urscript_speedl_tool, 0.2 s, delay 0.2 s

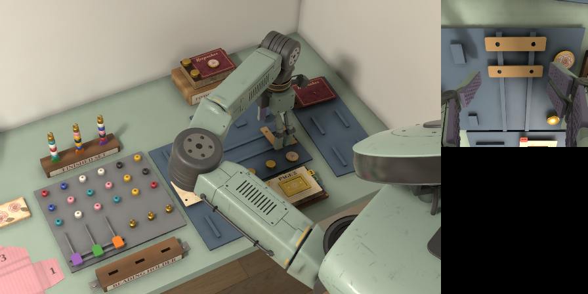R 147 1281 1221, 0 100 0, 47 0 -88, 87. Base. Camera 1328, 1 74 67, 100 -2 0

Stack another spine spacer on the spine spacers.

speedl(in_tool([-0.001, 0.004, 0.070, 0.00, 0.00, -0.05]), a=5)
rq_move(69)
set_base([0.000, 0.000, 0.00])
